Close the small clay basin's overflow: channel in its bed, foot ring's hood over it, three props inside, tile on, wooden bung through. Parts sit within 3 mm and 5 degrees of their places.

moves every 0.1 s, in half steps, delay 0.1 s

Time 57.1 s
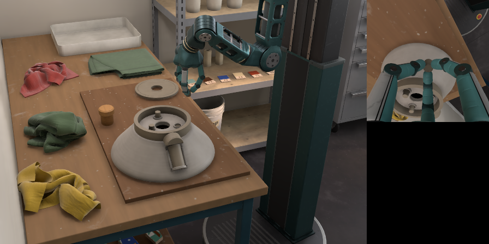C530 R504672603499600501575501433013t500486652i513508652m487508652e567647616

R482484418498456499500
R480488413498456499500
R478494409498458499500
R479504408497462501500
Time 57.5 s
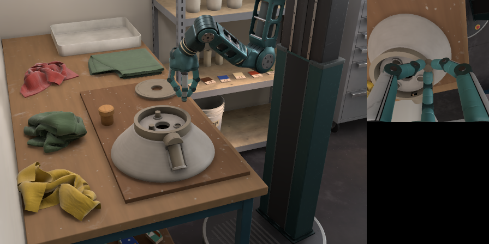C530 R500668585500600501592500460013t500486652i513508652m487508652e560646610

R480516413499466502500
R486526439500476500500
R494528467498486499500
R497518489497494501500
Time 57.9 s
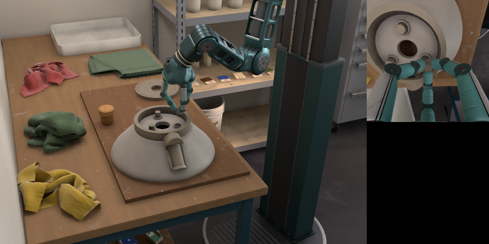C530 R496672569500600501598500481013t500486652i513508652m487508652e557645605

hold
hold
R502500501
hold
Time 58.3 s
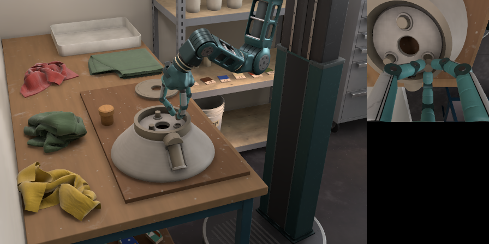C530 R496674569500600500599500483013t500486652i513508652m487508652e558645606

Ri493496497m509495495
R500502500
R498514499497500501500
R499526497494500503500
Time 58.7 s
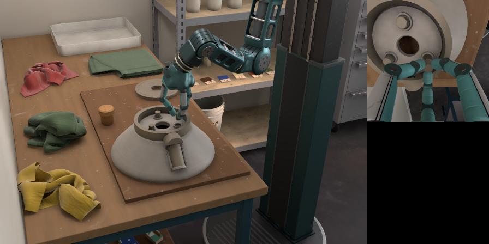C530 R496674569500600500599500483013t500486652i514508652m487507652e558645606

R498530499
R500526500
R500516500
hold
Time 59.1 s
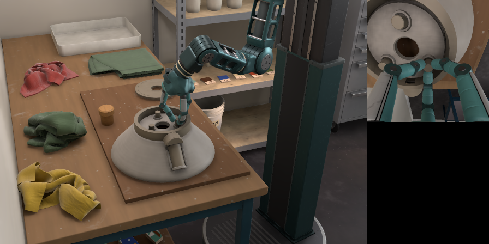C530 R496680568498600497598501483013t500486652i514508652m487507652e560645608

hold
Rt500505498i495497498m506497497
Rt500502499i498499499m502499499
Rt500499500i501500500m499500500
Rt500499500i501501500
Rt500498500i502501500m499501500
Rt500498500i502501500m498501500
Rt500493500i505503500m495503500
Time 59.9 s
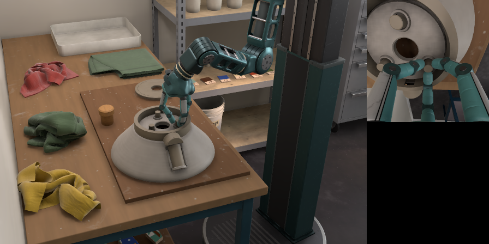C530 R496680568498600497598501483017t500484652i515509652m485509652e560646608

Rm495503500
hold
hold
Ri502501501
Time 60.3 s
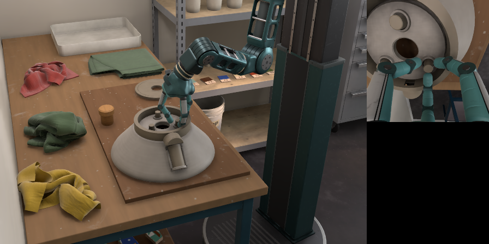C530 R496680568498600497598501483028t500477653i519511652m481511652e560646608

R500496500i502501501
R500494500i503502501
Ri502501500
Ri501500500
Ri499500500
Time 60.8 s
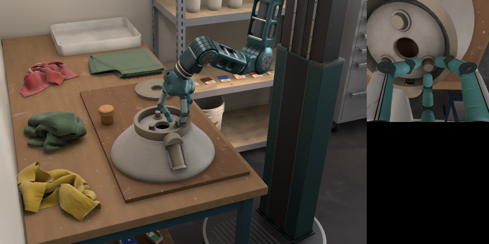C530 R496680568498600497598501483030t500477653i521512653m480511652e560645608

hold
R500496500t500497500i502501500m497502500
R500476504t500491500i507504500m492504500
R498456512500502500500t500486500i511507500m488507500
R492448542500508500500t500483500i514508500m485508500
R487450575501510498500t500483500i516509500m484509500
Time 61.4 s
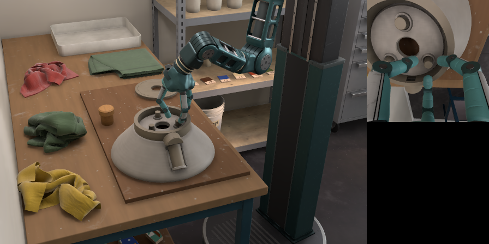C530 R496673570498600497598501482049t500466653i528516653m472516653e559645608

R482470600501512498500t500483500i516509500m484509500
R481490611501514498500t500482500i517510500m484509500
R480506613501516498500t500482500i517510500m484510500
R481514611503518499500t500482500i517510500m483510500
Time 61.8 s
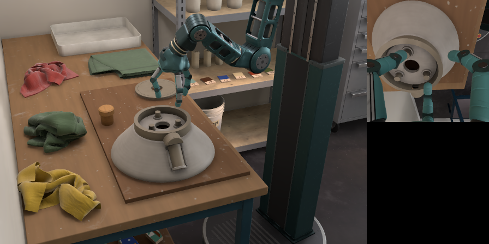C530 R492668592499600497596500472093t500444653i547527653m453527653e560646613

R479522610502520501500t500483500i516509500m483510500
R482526609502520501500t500485500i516509499m484509499
R482528609503520499500t500485499i515509498m485509498
R480530608503520499500t500483495i516509494m485509494
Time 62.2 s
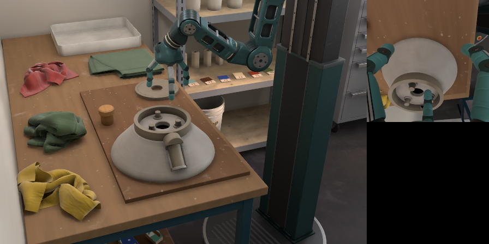C530 R488672612499600497592500460134t500425653i565538653m435538653e562646617

R480534608503520499500t500482491i515509491m484509491
R481536606502520501500t500481488i516509488m484509488
R479536605502520501500t500484487i515508489m485509489
R479538605503520499500t500490492m490506493
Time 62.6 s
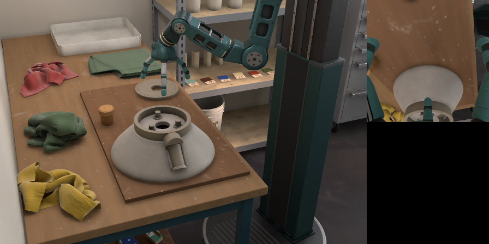C530 R483680638500600498584499446148t500400643i586550643m414550643e559646621

R480540604503520499500
R480542604502518501500t500498499
R480544604503516502500
R479546601504516500500
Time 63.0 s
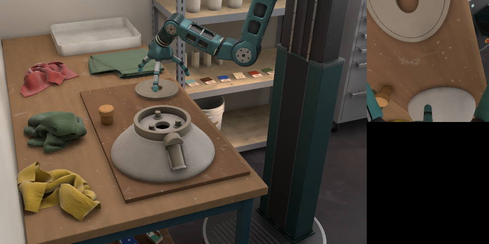C530 R479689661500600498576499435148t500393636i593554638m406554638e552644627

R481550598503514499500
R482550593502512501500
R486544570502508501500
R490534542502504501500
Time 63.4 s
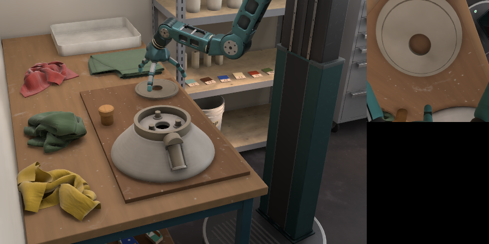C530 R476700681500600499569499427148t500392636i593554638m406554638e543640635

R493518517
hold
R499500497502500501500
hold
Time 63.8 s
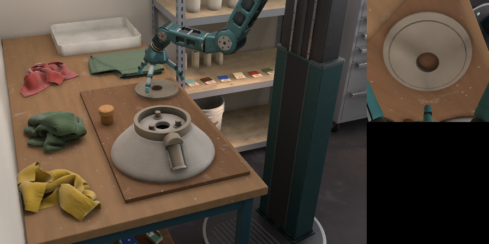C530 R474703685500600499568499427148t500392636i593554638m406554638e542639637

R500504500
R500516500
R500530500
R500534500
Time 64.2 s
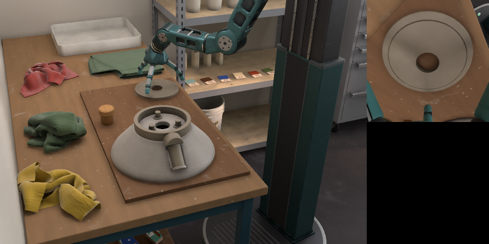C530 R474704685500600500568500427148t500392636i593554638m406554638e542639637

R498530499
R500518500
hold
R500500500
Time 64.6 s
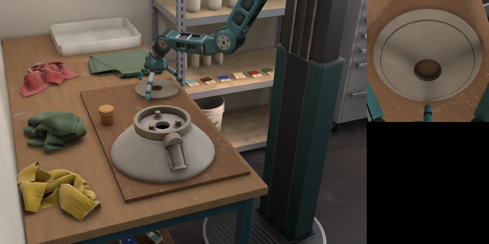C530 R474711685500600500568500427148t500392636i593554638m406554638e541639637

hold
Rt500505504i497498502m503499502
Rt500510508i492495506m508495505
Rt500513510i489494508m511494508
Rt500512508i490494507m510494507
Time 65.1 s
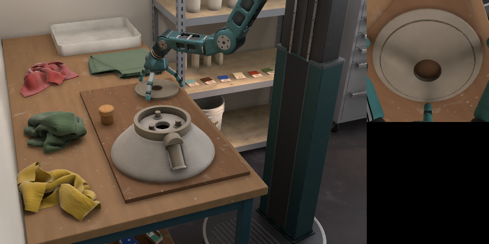C530 R474711685500600500568500427148t500401644i587550643m413550642e541639637

Rt500503502
Rt500499499i499499501m501499501
Rt500504501i491495504m509495504
Rt500512505i483490508m517490508
R500498500t500517506i476486509m523487509
R501478498
